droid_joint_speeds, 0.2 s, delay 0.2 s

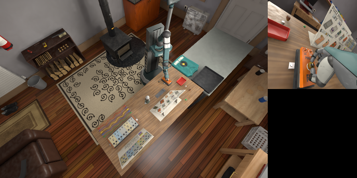R joints 18 26 130 -13 0, 518 -137 54, 1 0 -100, 95 -32 1, 5, tips 10 34 106, 25 64 109, 6 44 69. Torso joints 640. Base. Camera 1134 -807 1551, -41 12 -90, 42 90 -7

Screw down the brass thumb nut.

[0.00, -0.01, 0.01, 0.00, 0.00, 1.00, 0.006, -0.015, 0.003, -0.005, 0.016, 0.005, 0.000, 0.000, 0.000, 0.000, 0.000, 0.000, 0.00]
